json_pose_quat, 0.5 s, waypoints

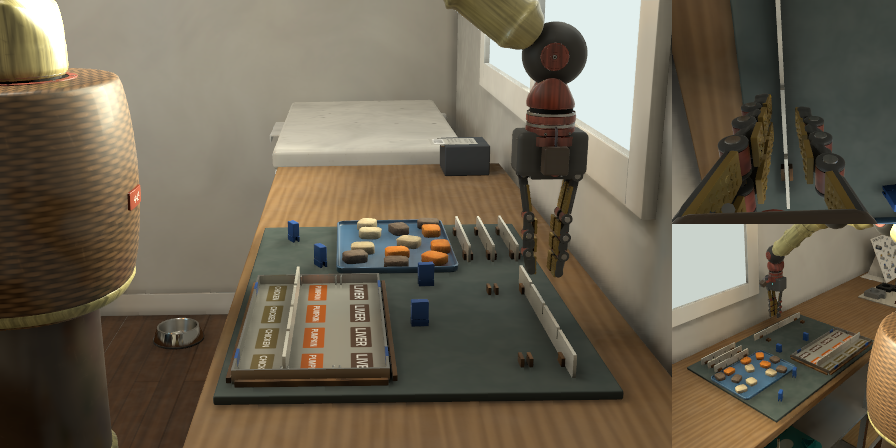R 808 -140 102, -1 -1 -100, -100 -3 1, 20. Camera 583 -1284 487, -5 96 -28, 100 5 -2
{"arm": {"position": [0.808, -0.140, 0.102], "rotation": [0.004, 0.719, -0.695, 0.000], "gripper": 0.020}}

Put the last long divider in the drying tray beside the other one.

{"arm": {"position": [0.809, -0.158, 0.046], "rotation": [0.001, 0.719, -0.695, 0.000]}}
